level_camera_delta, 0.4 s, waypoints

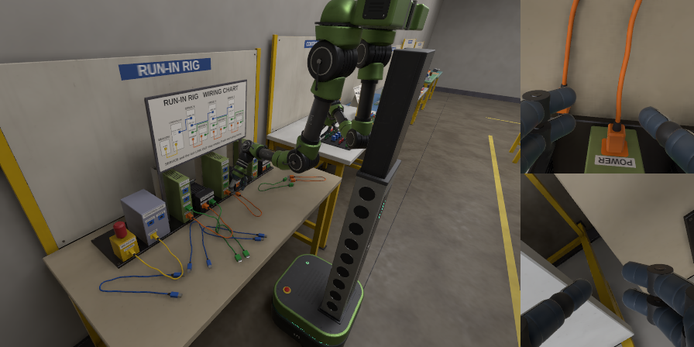R 420 599 1575, -38 91 18, -85 -26 -46, 23, tips 0 -21 146, 12 20 147, -12 19 146. L -87 760 1136, -10 99 7, -58 0 -81, 48, tips 0 33 146, 12 -32 147, -12 -32 147. Base. Camera 843, 2 50 87, 100 -5 0

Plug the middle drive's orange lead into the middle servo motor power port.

R500500501500500500499t500499500i500500500m500501500 L514498544500493500501t500500500i500501499m500500500 B500500500
